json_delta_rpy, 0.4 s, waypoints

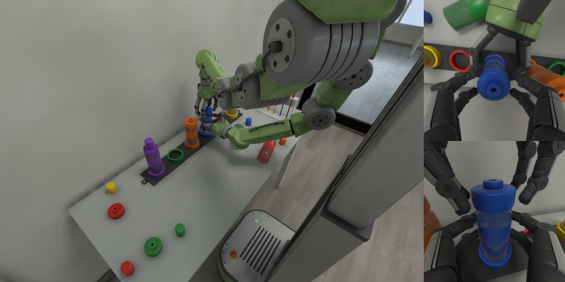R 548 -111 847, 96 -19 -21, -20 -98 0, 49, tips 18 -32 146, 18 32 146, -18 33 146, -18 -34 146. L 550 -111 908, 0 0 -100, -9 100 0, 60, tips 19 38 147, 18 -38 147, -18 -38 146, -18 38 146. Base. Camera -4 535 1507, 45 -57 -69, -77 -64 2

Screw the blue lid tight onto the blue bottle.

{"right": {"position": {"x": 0.0, "y": 0.0, "z": 0.9}, "rotation": {"roll": 0.1, "pitch": -0.1, "yaw": 0.0}, "grip": 0.27, "thumb": {"thumb_x": 0.0, "thumb_y": 26.0, "thumb_z": -8.1}, "index": {"index_x": 0.0, "index_y": -39.1, "index_z": -15.8}, "middle": {"middle_x": 0.0, "middle_y": -40.5, "middle_z": -16.1}, "ring": {"ring_x": 0.0, "ring_y": 40.3, "ring_z": -15.7}}, "left": {"position": {"x": -0.3, "y": -0.6, "z": -0.2}, "rotation": {"roll": -0.1, "pitch": 0.0, "yaw": 0.3}, "grip": 0.41, "thumb": {"thumb_x": 0.0, "thumb_y": -6.0, "thumb_z": 0.0}, "index": {"index_x": 0.0, "index_y": 6.0, "index_z": 0.0}, "middle": {"middle_x": 0.0, "middle_y": 6.0, "middle_z": 0.0}, "ring": {"ring_x": 0.0, "ring_y": -6.0, "ring_z": 0.0}}, "base": {"forward": 0.1, "left": -0.3, "turn_left": 0.0}}
